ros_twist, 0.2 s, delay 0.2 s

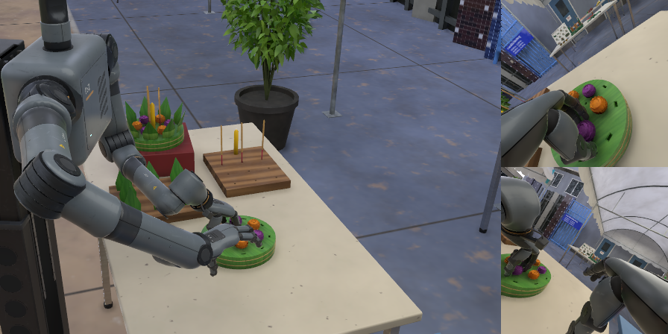R 470 -165 172, 29 41 -87, 66 57 49, 96, tips 17 -13 122, 29 106 123, 6 107 125, -18 107 121. L 431 68 57, -1 1 -100, -76 -65 0, 41, tips 17 -18 124, 26 -75 124, 6 -76 125, -13 -40 63. Base. Camera 547 -1357 1038, -3 88 -47, 100 5 3

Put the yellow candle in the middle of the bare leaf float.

right_twist: {linear: {x: 0.000, y: 0.000, z: 0.000}, angular: {x: 0.00, y: 0.00, z: 0.00}}
right_gripper: {position: 0.096}
right_thumb: {thumb_x: 0.000, thumb_y: 0.000, thumb_z: 0.000}
right_index: {index_x: 0.000, index_y: 0.000, index_z: 0.000}
right_middle: {middle_x: 0.000, middle_y: 0.000, middle_z: 0.000}
right_ring: {ring_x: 0.000, ring_y: 0.000, ring_z: 0.000}
left_twist: {linear: {x: 0.002, y: 0.010, z: 0.086}, angular: {x: 0.00, y: 0.00, z: 0.00}}
left_gripper: {position: 0.042}
left_thumb: {thumb_x: 0.000, thumb_y: 0.000, thumb_z: 0.000}
left_index: {index_x: 0.000, index_y: 0.000, index_z: 0.000}
left_middle: {middle_x: 0.000, middle_y: 0.000, middle_z: 0.000}
left_ring: {ring_x: 0.002, ring_y: 0.000, ring_z: 0.006}
cmd_vel: {linear: {x: 0.000, y: 0.000}, angular: {z: 0.00}}
